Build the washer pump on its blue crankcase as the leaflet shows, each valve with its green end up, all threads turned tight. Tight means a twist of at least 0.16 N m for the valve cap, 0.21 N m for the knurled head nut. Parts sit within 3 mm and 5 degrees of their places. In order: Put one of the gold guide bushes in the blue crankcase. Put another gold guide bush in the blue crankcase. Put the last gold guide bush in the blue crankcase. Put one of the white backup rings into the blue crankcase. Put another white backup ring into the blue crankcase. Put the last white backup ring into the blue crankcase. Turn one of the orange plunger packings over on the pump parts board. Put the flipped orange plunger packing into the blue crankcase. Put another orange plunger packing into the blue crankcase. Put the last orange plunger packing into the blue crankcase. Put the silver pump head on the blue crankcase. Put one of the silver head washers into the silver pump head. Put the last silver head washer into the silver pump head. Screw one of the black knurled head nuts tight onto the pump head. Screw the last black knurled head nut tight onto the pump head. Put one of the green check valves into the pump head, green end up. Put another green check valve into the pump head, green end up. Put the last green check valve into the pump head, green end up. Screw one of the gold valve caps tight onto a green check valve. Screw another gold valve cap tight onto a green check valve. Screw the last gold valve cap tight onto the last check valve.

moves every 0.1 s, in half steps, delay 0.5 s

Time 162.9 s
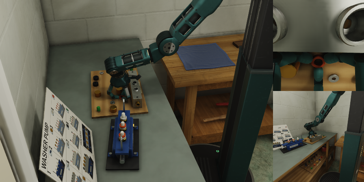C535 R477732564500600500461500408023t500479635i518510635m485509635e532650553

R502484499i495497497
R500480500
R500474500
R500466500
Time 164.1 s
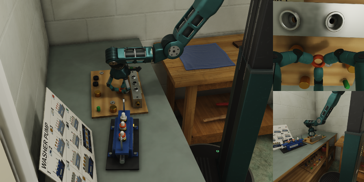C535 R477715561495600500464498407022t500480636i517510636m485509636e540656552

R506466411501464504500
R506468411501464502500
R508468410503464500500
R508470410503462498500
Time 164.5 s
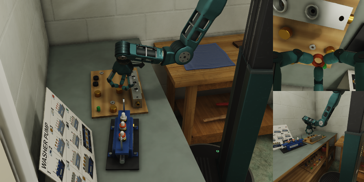C535 R478702544481598498489496401021t500480636i517510635m485508636e548660547

R509474411503462495500
R510480416505466491500
R510490423507470487500
R508506435508474484500
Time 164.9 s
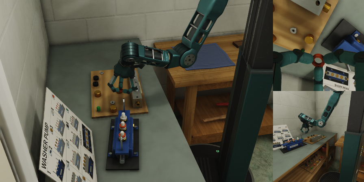C535 R480695524481598494516498401021t500480636i517510635m485508636e549659540

R504520451508480484500
R504532469507488487500
R502538483504494489500
R499534493
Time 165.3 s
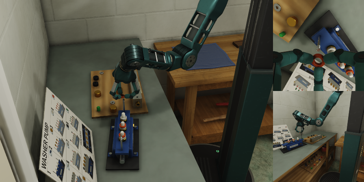C535 R482692506490599496540500408021t500480636i517510635m485508636e547655531

R499522498
R500512500
R501504502500498500500
hold
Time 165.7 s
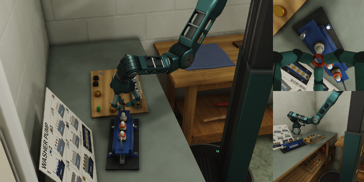C535 R483698500500600500547500412021t500480636i517510635m485508636e543650525

hold
R500502500508500507500
R499506498516500510500
R500508497518500514500
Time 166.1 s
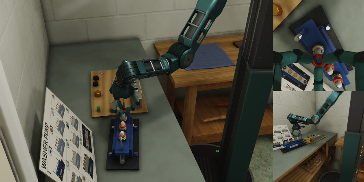C535 R483701500500600500548500412021t500480636i517510635m485508636e543650525

R500506497518500514500
R502508499
R500508500
R498510501
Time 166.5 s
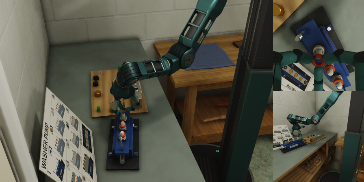C535 R483702500496600506548507413021t500480636i517510635m485508636e544650524

R498512501500500500500
R500514500
R502514499
Ri496496498m505497497
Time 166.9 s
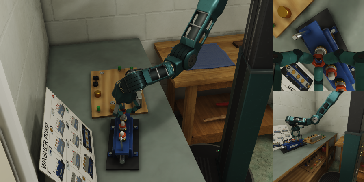C535 R483704500490599514547517414021t500480636i517510635m485508636e545650521

hold
hold
R500514500t500507496i491494495m509494494
R500520500t500511493i486490490m515491489
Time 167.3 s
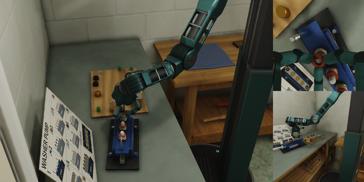C535 R483706500490599514547517413021t500480636i517510635m485508635e545650521

R502526499t500513492i484490489m516490488
R503530500i486491491m516490487
R501534502i484491491m517490487
R501542502i484491490m518490486
Rt500515491i482490490m519489485
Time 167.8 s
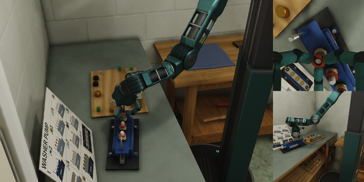C535 R482707500490599514547517413020t500480635i516509634m486508635e545649521

Rt500517491i480489489m521488483
Rt500518491i480488489m522488482
hold
R502534499t500514493i484491492m517490487
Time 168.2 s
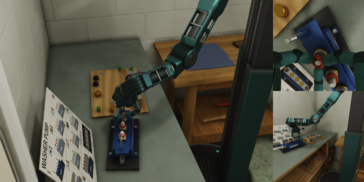C535 R482708500488598514547517413020t500480634i515509631m486508634e545649521

R502522499t500505498i493496498m507496496
R502510499t500499500i499499500m500500501
R500502500t500499500i500500501m499500500
R501498502t500498500i501500500m499501500
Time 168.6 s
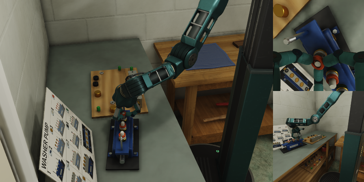C535 R482708500488598514547518413019t500479633i515509630m487508633e545649521

R501496502t500498500i501501500m499501500
R501494502
Rt500501500
R500496500t500501500m500500499
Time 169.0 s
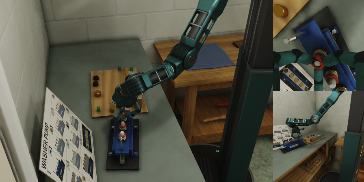C535 R483708500490599514547517414021t500478633i516509630m486508634e545650521

R500494500i499499500
R500490500
R500490503493500495500i500500501m498501500
R501490504484500490500t500498502i503502504m495503502
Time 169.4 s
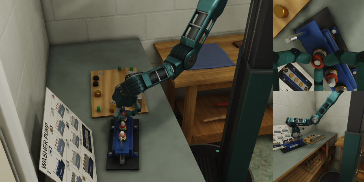C535 R483707500490599514547517414025t500477633i517510630m484509635e545650521

R499490506480500488500i504502504
R499492506483500488500t500498502i504502504m496502502
R500496503489500493500i503502502
Rt500499501i502501502
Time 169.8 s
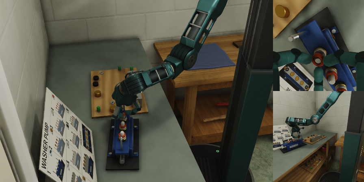C535 R483705500493599510548513413024t500477633i516509631m483510634e545650522

R502500499499500498500
hold
hold
Rt500504500i498499500m502499500
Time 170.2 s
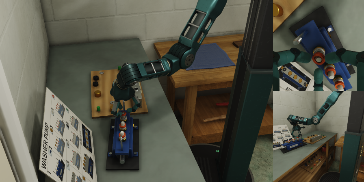C535 R483704501499600500548500412032t500475635i520512635m479512636e544651526

R497500500t500506500i496498500m504498500
Ri496498500
Rt500504500i496498500m504498500
Rt500503500i496498500m503498500
Rt500501499i497498498m503498499
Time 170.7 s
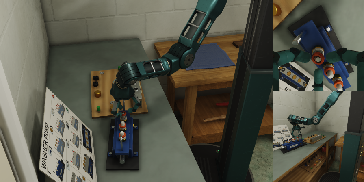C535 R483704500500600500548500412033t500475636i521512636m479512636e544651526

Rt500506496i490494493m510494494
Rt500500499i498499499m501499499
Rt500504498i494496497m506497497
R500502500t500498503i504503504m496502504
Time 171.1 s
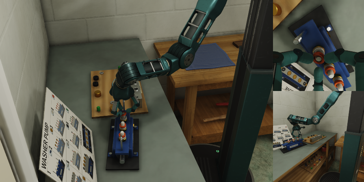C535 R483704500500600500548500412022t500481636i517510636m483510636e543651525

hold
R500506500
R500510500
R500512500
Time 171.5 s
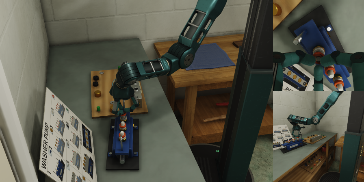C535 R483704500500600500548500412011t500484634i511506633m489507633e543651525

R500516500
R500522500
R500526503i502501503m499501501
R501530502
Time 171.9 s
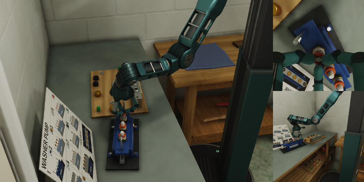C535 R483705500500600500548500412016t500483636i514508635m486508636e543651525

R501530502t500498502m497501502
R501524502t500497503i503502504m497502503
hold
hold
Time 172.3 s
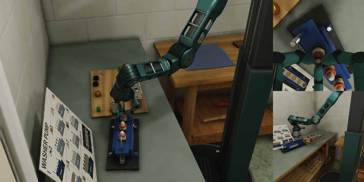C535 R483706500499600499548500412015t500484635i514508635m487508635e543651525

Rt500496504m496502504
Ri504502505
R501512502t500496504m496503504
R501502502
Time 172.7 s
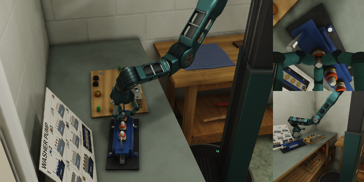C535 R483709500499600499548500412015t500484635i514508635m487508635e543651525

R500488500t500496504i505503505m495503504
R501476494502496499500m497502502
R502466486500488500500t500500499i501501500m501499499
R503468475500476500500t500502498i498499497m503498498
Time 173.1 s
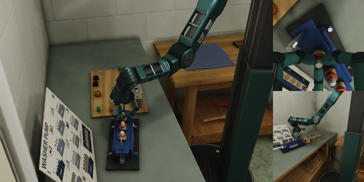C535 R483709500499600499548500412015t500484635i514508635m486508635e543651525

R501478463500466500500t500502498i497498497m503498498
R499486457500462500500
R499494457500462500500t500501499i499499499
R499498457500462500500
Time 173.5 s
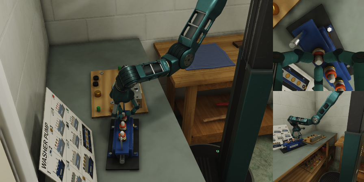C535 R483705499500600500550500413024t500480639i518510640m482510639e544651525

R501500459500462500500
R501502459498462501500
R499504457498462501500
R499506457500462500500
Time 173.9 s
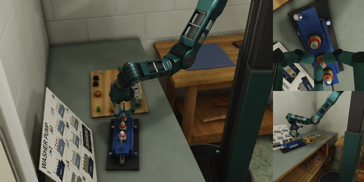C535 R483700491500600500570500429019t500482637i515509637m485509637e545650522

R499506460500464500500
R500508464498468501500
R499508470498474501500
R499510480500482500500
